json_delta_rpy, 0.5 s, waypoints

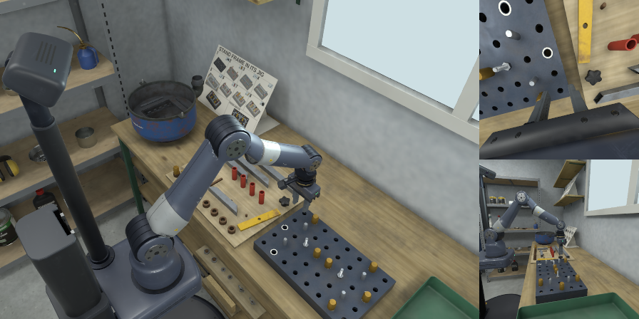R 580 -104 111, 1 0 -100, -1 100 0, 38. Base. Camera -157 -660 1169, 46 56 -68, 78 -63 1

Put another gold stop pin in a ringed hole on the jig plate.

{"arm": {"position": {"x": -90.2, "y": 178.8, "z": 0.9}, "rotation": {"roll": 0.2, "pitch": 0.3, "yaw": 0.0}}, "base": {"forward": 0.0, "left": -0.2, "turn_left": 0.0}}
